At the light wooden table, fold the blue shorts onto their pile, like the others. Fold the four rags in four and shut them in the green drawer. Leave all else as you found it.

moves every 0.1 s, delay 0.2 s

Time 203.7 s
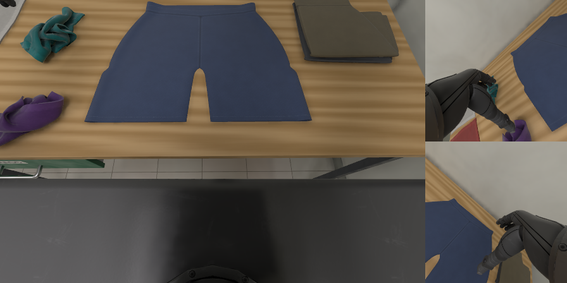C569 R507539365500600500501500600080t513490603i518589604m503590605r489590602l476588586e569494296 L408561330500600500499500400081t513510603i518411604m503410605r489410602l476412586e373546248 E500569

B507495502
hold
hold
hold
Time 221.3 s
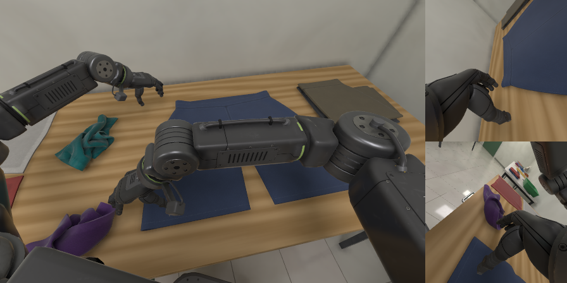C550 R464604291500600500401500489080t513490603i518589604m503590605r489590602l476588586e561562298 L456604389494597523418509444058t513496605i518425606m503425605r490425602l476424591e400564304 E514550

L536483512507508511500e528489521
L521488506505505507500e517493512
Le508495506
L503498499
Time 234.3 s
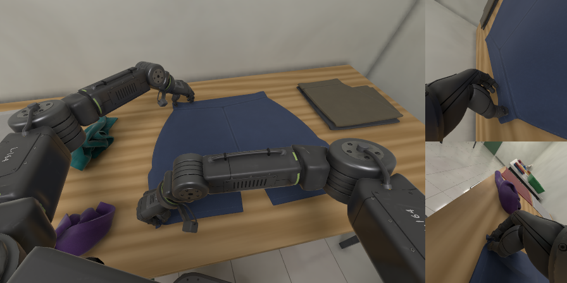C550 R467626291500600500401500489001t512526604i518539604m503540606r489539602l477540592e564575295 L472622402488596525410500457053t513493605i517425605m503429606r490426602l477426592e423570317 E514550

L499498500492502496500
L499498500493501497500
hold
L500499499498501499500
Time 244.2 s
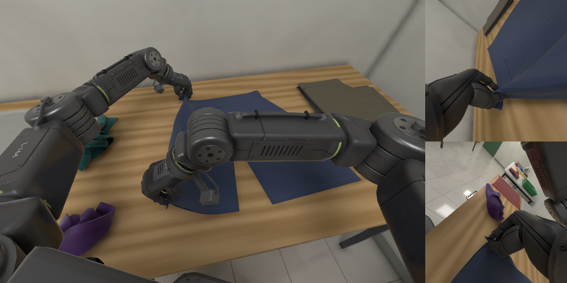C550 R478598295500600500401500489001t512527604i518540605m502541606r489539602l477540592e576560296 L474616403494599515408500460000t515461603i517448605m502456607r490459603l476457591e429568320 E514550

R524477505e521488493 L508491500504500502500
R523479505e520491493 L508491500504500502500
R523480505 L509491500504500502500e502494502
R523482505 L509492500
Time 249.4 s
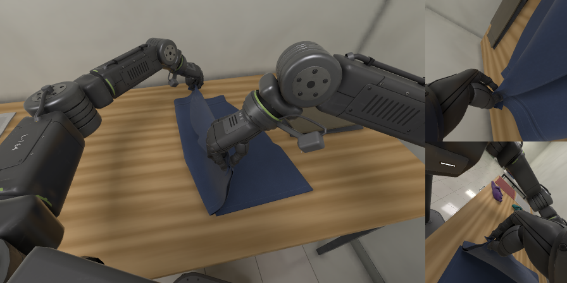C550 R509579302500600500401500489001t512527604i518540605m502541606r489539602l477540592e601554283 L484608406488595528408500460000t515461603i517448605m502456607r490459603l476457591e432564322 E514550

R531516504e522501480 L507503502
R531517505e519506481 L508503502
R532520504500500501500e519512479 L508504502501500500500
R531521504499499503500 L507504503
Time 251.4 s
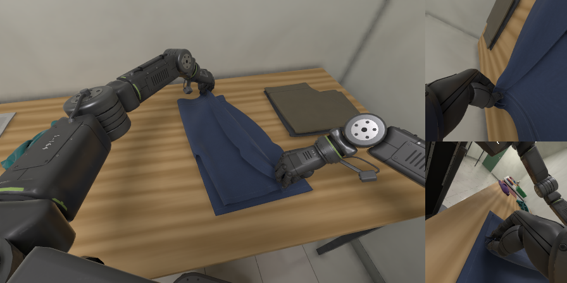C550 R547612310483599498403483483001t512528604i518540605m502541607r489540603l477540592e619571257 L494616410487594532407500463000t520456601i513445605m503464604r490459603l476457591e444567323 E514550

Lt498474480m501504497
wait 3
Lm500502499
L499499499
R499501498e500498501 L499500498
R499504496e500499500 L499502498
R499507494e501500498 L499504497
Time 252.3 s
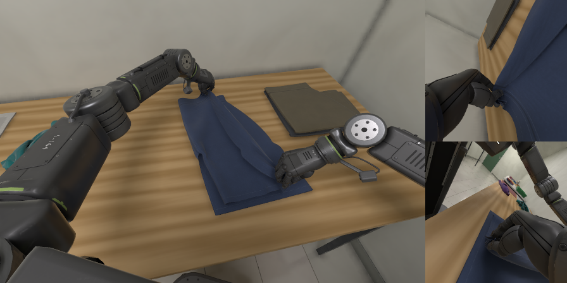C550 R547612310483599498403483483001t512528604i518540605m502541607r489540603l477540592e619571257 L494616410487594532407500463000t522453600i512445605m504469601r490459603l476457591e444567323 E514550

R499510493 L499505496
R499511492 L499506495500500500500t497475481
R499512492 L498507494
R498512492 L498507494
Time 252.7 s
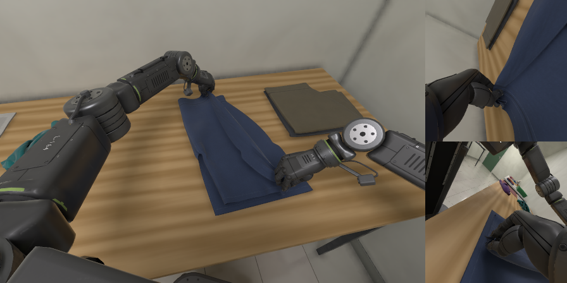C550 R547616308483599498403483483001t512528604i518540605m502541607r489540603l477540592e619572256 L494618410487594532407500463000t522453600i512445605m504469601r490459603l476457591e444568323 E514550

R498513492 L498506495
R499511493 L499505496
R499509494 L499504496
L498503497
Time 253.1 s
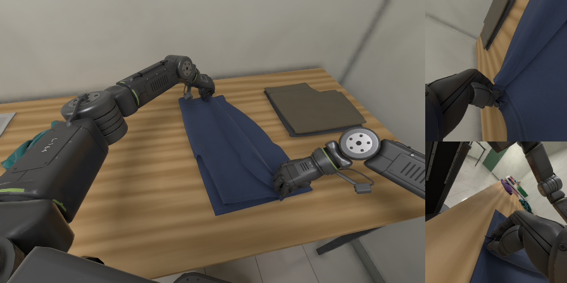C550 R547620306483599498403483483001t512528604i518540605m502541607r489540602l477540592e620574254 L494620408487594532407500464000t522452599i512444605m504469601r490459603l476457591e442570322 E514550

R499502496 L498501498
Lt497477482
hold
hold
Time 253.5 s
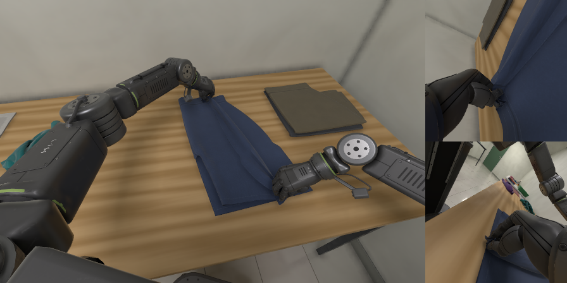C550 R547622305483599498403483483001t511528604i518540605m502541607r489540602l477540592e620574254 L494622407487594532407500464000t522452599i512444605m504469601r490459603l476457591e441570322 E514550

Rt506538480i497480489m502489493r500501500l499502501 Lt496481486i504522492m500500499r499498500l500498501
R500499499t503519493i499499499m501505499r499509502l496512503 Lt493502500i504509498m499484505r499488502l497489503
Rt501489501i500526502m500523500r497529501l498527502 Lt491532506i505490501m498466507r499474501l499474502
Rt501474501i500533500m501529499r500530500l500529499 Lt490544505i504481500m499461504r499468499l501473500
Rt502468500i499530498m501526498r502526497l503524497 Lt489546502i503478499m500469499r501477498l502478497
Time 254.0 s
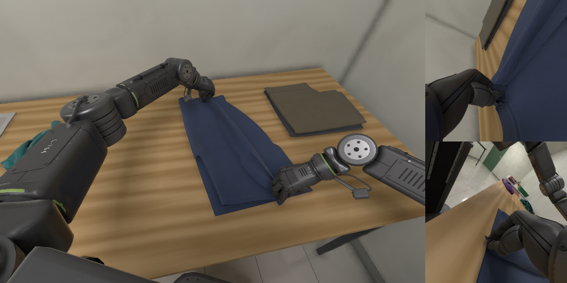C550 R547622305483599498403483483006t511530603i518548607m503550607r488551605l473552595e620574254 L494622407487594532407500463000t522458601i515443606m503455605r489448604l474446594e441570322 E514550

Rt501479499i500516498m501516498r503512498 L500499499t495526499i501487499m501484498r501488498l502489497
Rt500493499i500505499m500507499r501505499l501509497 Lt499508499i501496499l501494498
Rt500501500m500502500 Lt501499500i500501500
Rt500502500l500503499 L500498498
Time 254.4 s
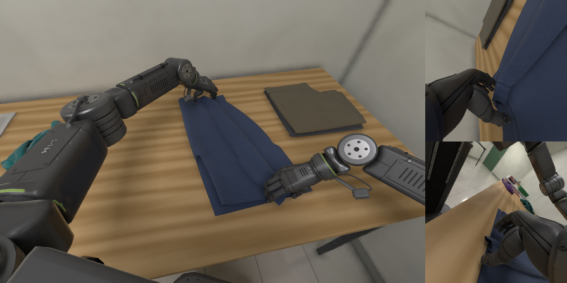C550 R547622305483599497403483483062t513501604i518576605m504576605r490575602l477574592e620574254 L494622408487594532407500463063t512500604i518423605m504425605r489425602l477425592e442570322 E514550

R500499499
R501499499 L500498498t500499500
R502498499 L501498499
hold
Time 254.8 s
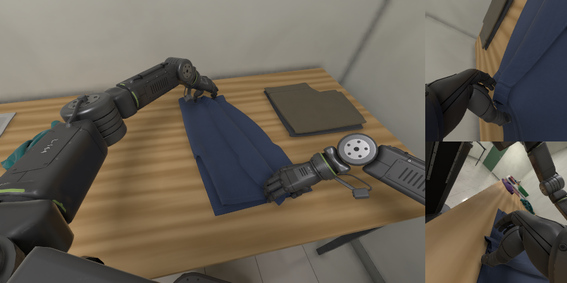C550 R547622305483599497403483483060t513503604i518576605m504576605r489576602l477577591e620574254 L494621408487594532407500463061t513498604i518425605m504425605r489424602l477423591e442570322 E514550

R502498500 L501497499
R501498500 L501497499
R501497500 L501497499
R501498499 L501498498
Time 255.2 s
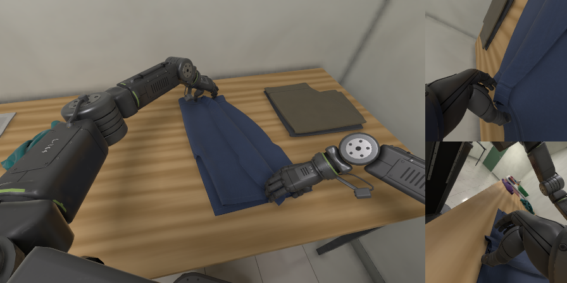C550 R548621305483599497403483483060t513503604i518576605m504576605r489576602l477577591e620574254 L494621408487594532407500463060t513497604i518425605m504425605r489424602l477423591e442570322 E514550

R502498499 L501498498
L501498498
R501498499 L501498499
L501498499
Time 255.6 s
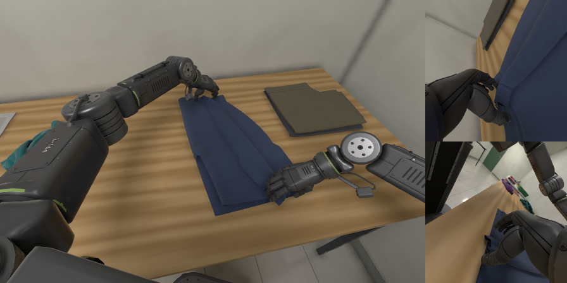C550 R548621305483599497403483483060t513503604i518576605m504576605r489576602l477577591e620574253 L495620408487594532407500463060t513497604i518425605m504425605r489424602l477423591e442569323 E514550

hold
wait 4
R499500500 L498499498
hold
hold
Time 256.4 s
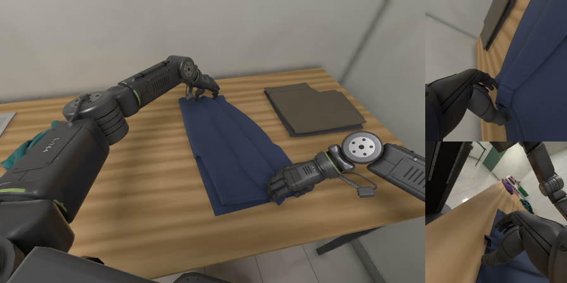C550 R549621305483599497403483483060t513503604i518576605m504576605r489576602l477577591e620573253 L495620408487594532407500463060t513497604i518425605m504425605r489424602l477423591e443569323 E514550

hold
R502495499 L502495498
R505490500 L505490498
R509484501 L508484498
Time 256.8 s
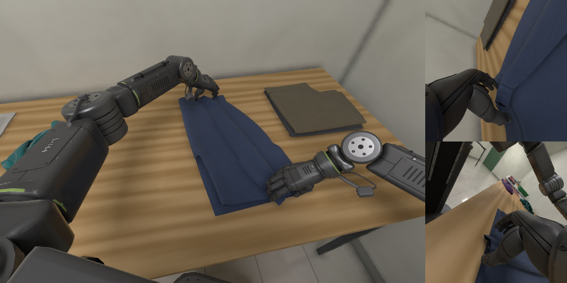C550 R548621305483599497403483483060t513503604i518576605m504576605r489576602l477577591e620573253 L495620408487594532407500463060t513497604i518425605m504425605r489424602l477423591e442569323 E514550

R512481502 L510481497
R513479502 L511479497
R513479502 L511480497
R511482501 L510481497
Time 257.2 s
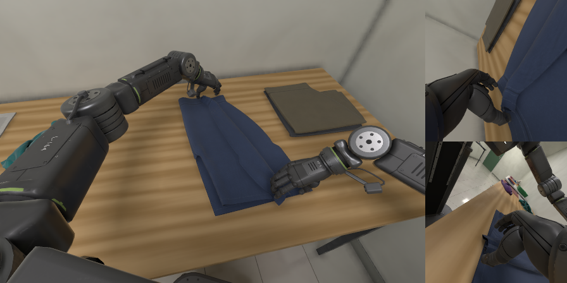C550 R552615306483599497403483483060t513503604i518576605m504576605r489576602l477577591e622571252 L498615407487594532407500463060t513497604i518425605m504425605r489424602l477423591e443567323 E514550

R509484501 L507485497
R506490501 L504490498
hold
hold
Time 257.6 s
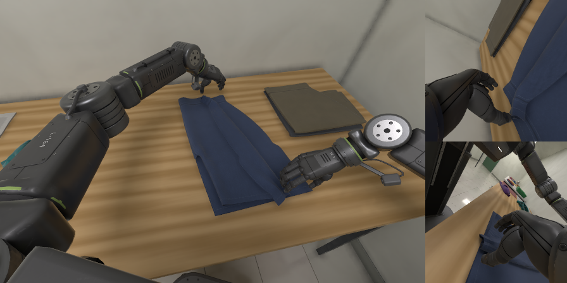C550 R556609307483599498403483483060t513503604i518576605m504576605r489576602l477577591e623569251 L501609407487594532407500463060t513497604i518425605m504425605r489424602l477423591e444564324 E514550

hold
hold
R493499502500499499500t500495500i500504500m500505500r500505500l500504498 L499499495500500498500t500504500i500495500m500495500r500495500l500495498
R487499505501498496500t500489500i500507501m500510500r500511500l500507497e494497515 L498499492501499496500t500510500i500490500m500490500r500491500l500491496
R481499509502497494500t500487499i500510500m500513500l501507497 L497500488501498494500t500513499i500490500m500487500r500489500
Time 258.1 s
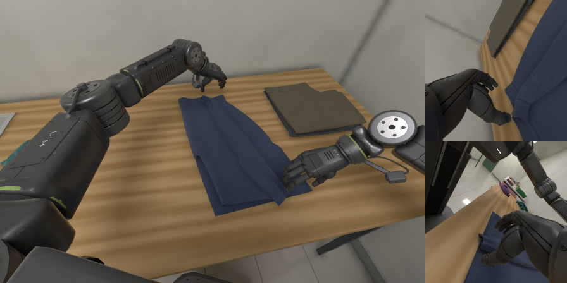C550 R556609307483599497403483483060t513503604i518576605m504576605r489576602l477577591e622569251 L501608407487594532407500463060t513497604i518424605m504424605r489424602l477423591e444564324 E514550

R477499511502497492500i500508499r500508500l500506497 L496500486501498492500l500493496e476504496
R475500512503496492500i500505498r500505500l499506497e485493530 L497501484501498491500i500496499r500494500
R475500513503496491500e483487533 L498500483501498490500
R475500514504495490500l499504498e481487533 L499501481501498489500
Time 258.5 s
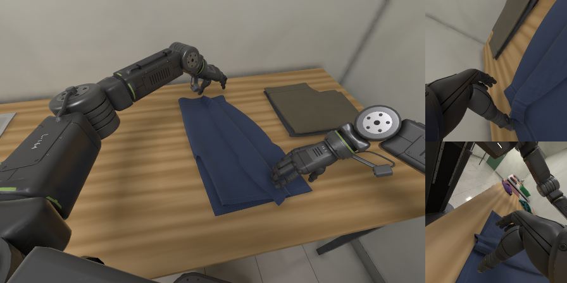C550 R550609310491600498403490480080t513490603i518587605m504589605r489588603l477584588e619567260 L501609403494594533408507461081t513510603i518413605m504411605r489413602l477414587e435566322 E514550

R474500514503495489500e478486534 L499500481501497488500
R474500514503494489500e476482534 L500501480501497488500
R476501514504494488500e475476533 L500501480502497488500
R478501513504494488500e474477530 L501503480502497488500
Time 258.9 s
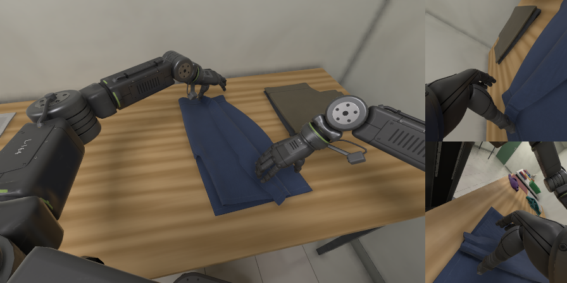C550 R542609316503600502404503474080t513489603i518586605m504590605r489590603l476588586e611562272 L501609397505594534411520459081t513511603i518411604m504411605r489410602l477415587e426568319 E514550

R481501513504495488500e474479527 L501503481501497488500
R483502511504495489500e473480525 L502503482501497488500
R485504511503495490500e473482522 L503505482501498489500
R488507510e480491516 L504507483
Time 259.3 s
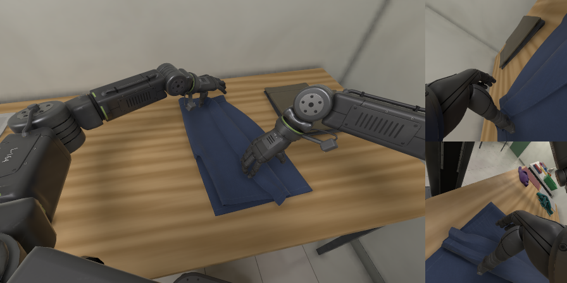C550 R535609321517598506407518468080t513489603i518586605m504590605r489590603l476588586e603554282 L502609391517592536417533456081t513511603i518411604m504411605r489410602l477415587e419572315 E514550

R491513509501498497500e484500511 L505511483501500496500
R494519507 L507516485
R495523506 L508519487500500500500
R496523505 L507519489
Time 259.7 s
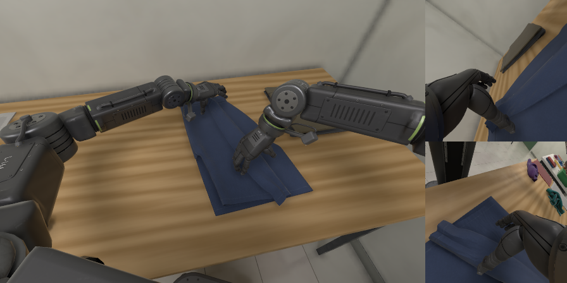C550 R531613325524597509410526464080t513489603i518586605m504590605r489590603l476588586e596552287 L503613386524589538420541455081t513511603i518411604m504411605r489410602l477415587e416576312 E514550

R497520504 L506516491
R499513502 L504510493
hold
R500501499
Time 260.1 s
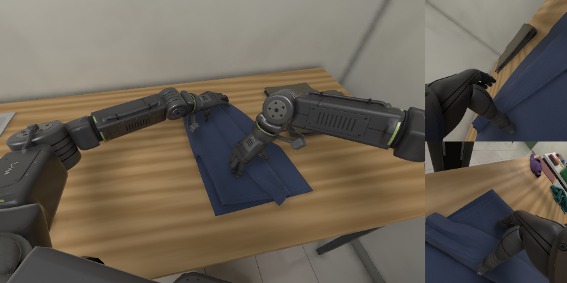C550 R529621327524597509410526464080t513489603i518586605m504590605r489590603l476588586e594556288 L506619382524589538421540455081t513511603i518411604m504411605r489410602l477415587e417580311 E514550

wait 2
Rm499500500
hold
R501499499 L501499499
hold
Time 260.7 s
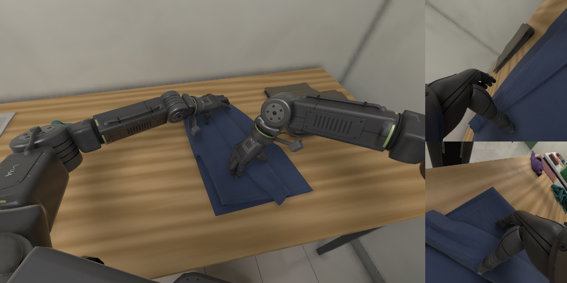C550 R529621327524597509410526464080t513489603i518586605m503590605r489590603l476588586e594557288 L506620382524589538420540455081t512511603i518411604m504411605r489410602l477415587e417581311 E514550

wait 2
R504500500 L504499501
R508500502 L507499502
R512500504 L511500503
R515499505 L513500504
R517499506 L514500505
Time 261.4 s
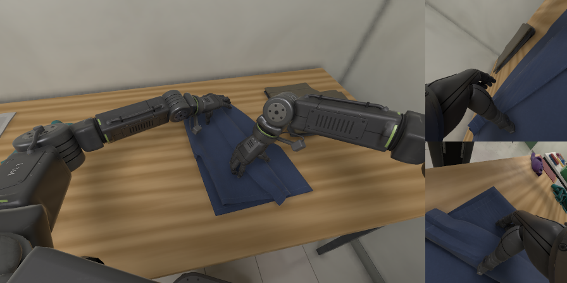C550 R531622328524597509410526464080t513489603i518586605m503590605r489590603l476588586e595557287 L508620383524590537420540455081t512511603i518411604m504411605r489410602l477415587e419581312 E514550

R518499507m501499500 L516499506
R519500507 L516499507
R519500507i500504499 L518499507t500499500
R520500508 L518499507
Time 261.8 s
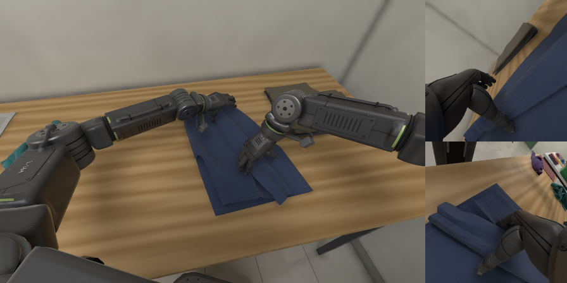C550 R537621331524597509410526464080t513489603i518586605m504590605r489590603l476588586e597557286 L513620385524590537420540455081t512511603i518411604m504411605r489410602l477415587e425581314 E514550

R520499508 L518499507
R520499508e503498498 L517499506
R519500507m499500500e502497499 L517499506t501500500
R518500506e502495499 L515499506
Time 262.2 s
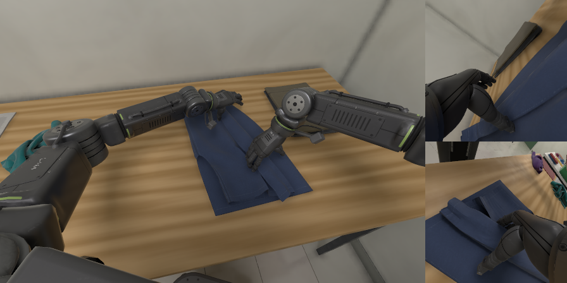C550 R544621334524597509410525464080t513489603i518590604m504590605r489590603l476588586e599558284 L519620388524590537420540455081t512511603i518411604m504411605r489410602l477415587e431581316 E514550

R516500506e502496498 L514499505
R514499505m500498501e501495499 L512499504t501499500
R511499504e499495501 L510499503l499498499
R507499502 Lt500499500
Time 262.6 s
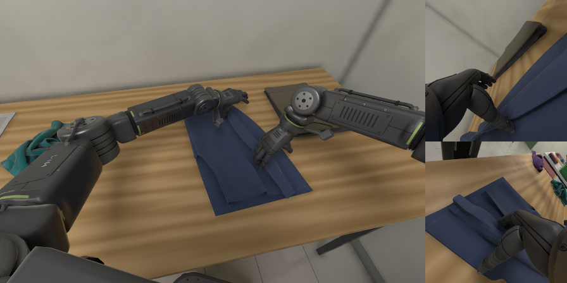C550 R550622336524597509410525464080t513489603i518590604m503590605r489590603l476588586e600556284 L524620390524590537420540455081t513511603i518411604m504411605r489410602l477414587e437581318 E514550

L503499500
Lt500499500
hold
Rm501499500 Lt500499500
